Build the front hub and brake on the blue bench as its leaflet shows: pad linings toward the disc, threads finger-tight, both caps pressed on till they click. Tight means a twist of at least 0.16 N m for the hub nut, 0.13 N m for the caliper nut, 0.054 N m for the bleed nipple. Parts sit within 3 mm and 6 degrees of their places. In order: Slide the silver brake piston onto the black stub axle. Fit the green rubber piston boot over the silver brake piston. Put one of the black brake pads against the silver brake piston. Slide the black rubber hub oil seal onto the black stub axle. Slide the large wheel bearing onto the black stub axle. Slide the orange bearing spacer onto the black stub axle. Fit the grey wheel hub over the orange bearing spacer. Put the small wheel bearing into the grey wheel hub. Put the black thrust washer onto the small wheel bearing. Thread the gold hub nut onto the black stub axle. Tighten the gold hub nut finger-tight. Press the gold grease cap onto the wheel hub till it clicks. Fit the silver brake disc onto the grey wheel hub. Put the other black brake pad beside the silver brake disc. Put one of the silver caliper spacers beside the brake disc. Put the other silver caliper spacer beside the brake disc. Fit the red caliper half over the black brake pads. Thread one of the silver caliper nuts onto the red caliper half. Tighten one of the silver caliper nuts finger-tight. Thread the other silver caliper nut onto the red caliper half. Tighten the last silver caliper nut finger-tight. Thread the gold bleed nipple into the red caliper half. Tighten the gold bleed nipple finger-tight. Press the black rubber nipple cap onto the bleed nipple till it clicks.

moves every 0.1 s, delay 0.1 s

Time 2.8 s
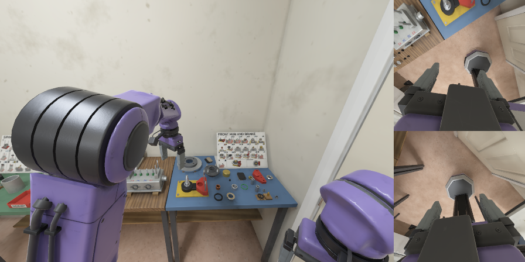C522 R561595281500600500578500438094e617553219 L479586367500600500578500438094e478516284 E539522

hold
R500500501
R501501504502501499500
R503503510504502498500
R505506517508504496500e497496501
R507508525511505494500e496493501
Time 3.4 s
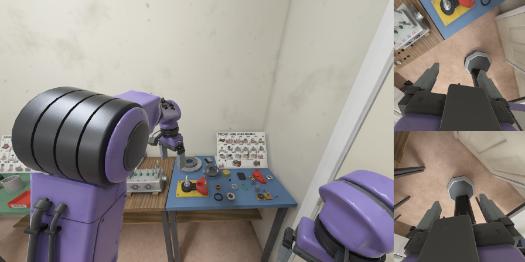C522 R562595284502600504577501436094e616553220 L479586367500600500578500438094e478516284 E539522

R509508534515507493500e494490502
R510508541519507492500e493490503
R512507548523508492500e492488502
R513505553526507492500e490487502
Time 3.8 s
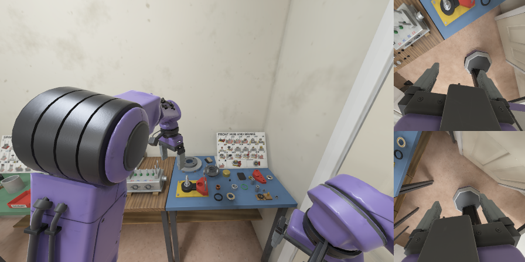C522 R565598296511597522572507431094e614550221 L479586367500600500578500438094e478516284 E539522

R513502557529506492500e489485502
R511498560531504494500e488485502
R507495560533501495500e487483502
R504492559533498497500e485482501
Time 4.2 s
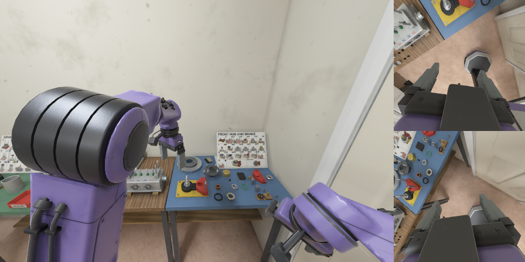C522 R569599315520584551569525432094e610544222 L479586367500600500578500438094e478516284 E539522

R498490554532494499500e484481500
R493490548530489501500e483481499
R488492540526485503500e482480498
R485497530521481505500e481480498
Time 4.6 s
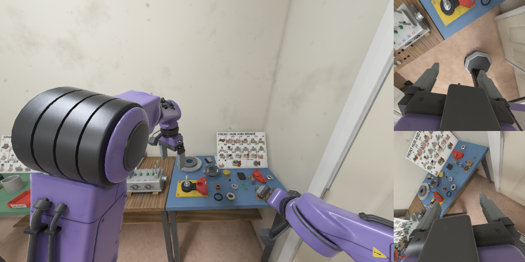C522 R568596332515561578575545451094e604538222 L479585367500600500578500438094e478516284 E539522

R484504519515479506500e480479497
R485513507507477506500e479480496
R489521494499477506500e478480496
R496529482491478505500e477481494
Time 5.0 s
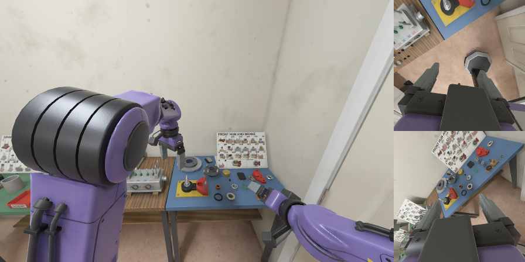C522 R563599337491552585580554476094e597532221 L479586367500600500578500438094e478516284 E539522

R506536470484481504500e476481493
R518540458477485502500e476481493
R530541448472490500500e475482492
R542539440467495497500e475482492
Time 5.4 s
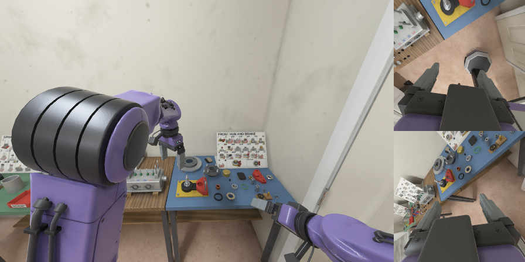C522 R567611325474567569583553480094e590526219 L479586367500600500578500438094e478516284 E539522

R550535434465500495500e475485492
R556527431465504492500e475486493
R558519430466507491500e477487493
R557511431468509490500e478489494
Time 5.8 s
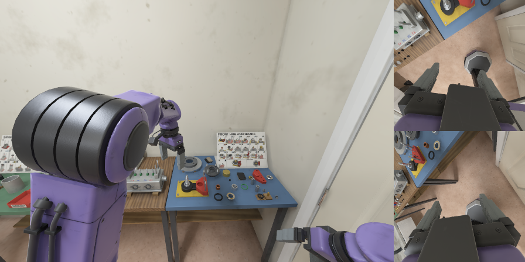C522 R584621303480590539585536461094e583521216 L479586367500600500578500438094e478516284 E539522

R554504435471511490500e481491495
R548499441474511490500e483493496
R541495450478511490500e486494497
R533494459483509491500e488496498
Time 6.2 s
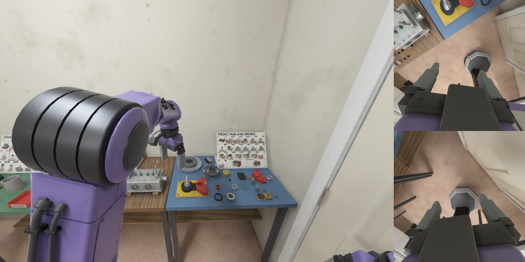C522 R600622283493599512582512444094e578518213 L479586367500600500578500438094e478516284 E539522

R524494470487507493500e491497499
R515496481492504496500
hold
R503499497
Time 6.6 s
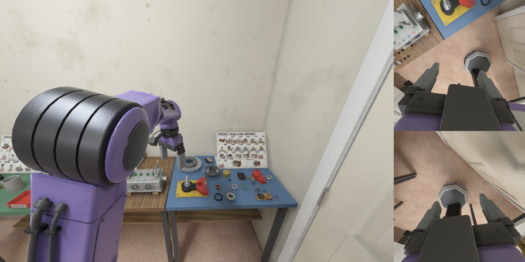C522 R607620275500600500578501438094e576517213 L479586367500600500578500438094e478516284 E539522

hold
hold
hold
B500500503
B500500510
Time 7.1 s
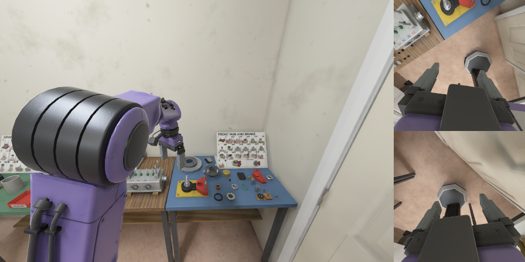C522 R607620275500600500578500438094e576517213 L479586367500600500578500438094e478516284 E539522

B500500521
R499500501 L499500500 B500500534
L498500500 B500500545
R498500501 L497500500 B500500555
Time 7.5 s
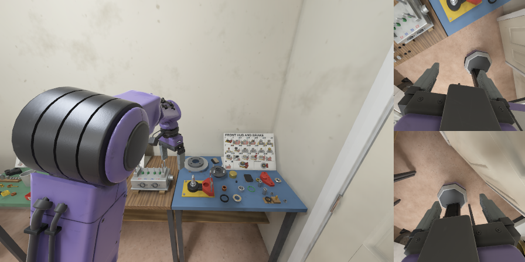C522 R607620275500600500578500438094e576518213 L479586367500600500578500438094e478516284 E539522

B500500563
R499500501 B500500571
L499500500 B500500577
L499500500 B500500581
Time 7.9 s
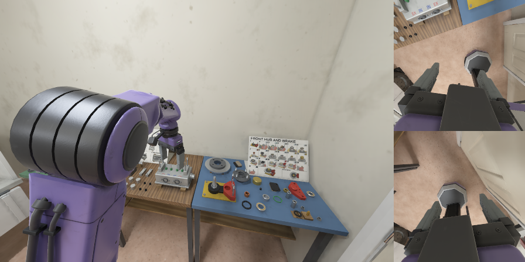C522 R607620275500600500578500438094e576518213 L479586367500600500578500438094e478516284 E539522

B500500584
B500500585
B500500584
B500500580
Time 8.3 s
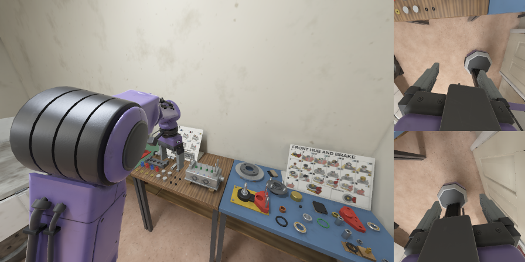C522 R607620275500600500578500438094e576518213 L479586367500600500578500438094e478516284 E539522

B500500576
B500500570
B500500563
R500500499 B500500554
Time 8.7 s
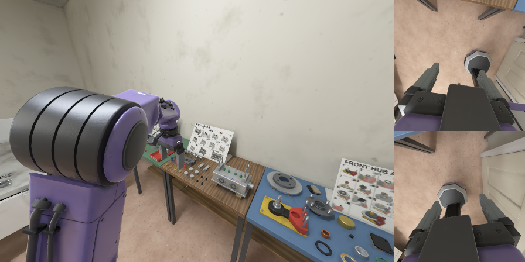C522 R607620275500600500578500438094e576518213 L479586367500600500578500438094e478516284 E539522

B500500545
B500500534
R501500499 L502500499 B500500522
hold
